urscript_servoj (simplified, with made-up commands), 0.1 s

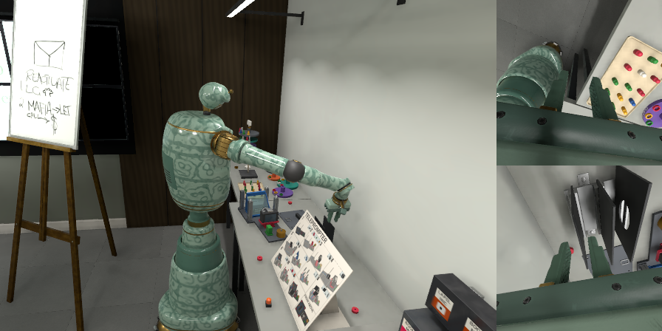R joints 79 59 -96 56 133 -77 -59, 513 -486 155, 8 25 -96, -95 32 0, 26. L joints 13 66 -18 126 107 -121 -19, 333 357 197, -1 0 -100, 98 -18 -1, 32. Torso joints 383. Base. Camera -553 -1434 919, 48 81 -35, 87 -50 4
right: servoj([1.3763, 1.0313, -1.6814, 0.9820, 2.3148, -1.3465, -1.0304])
right: rq_move(195)
left: servoj([0.2339, 1.1439, -0.3210, 2.2012, 1.8622, -2.1065, -0.3241])
left: rq_move(181)
set_torso([0.383])
set_base([0.000, 0.000, 0.0000])

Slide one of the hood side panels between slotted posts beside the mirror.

right: servoj([1.3610, 1.0206, -1.6782, 0.9653, 2.3124, -1.3340, -1.0454])
left: servoj([0.2351, 1.1432, -0.3220, 2.2007, 1.8624, -2.1073, -0.3235])
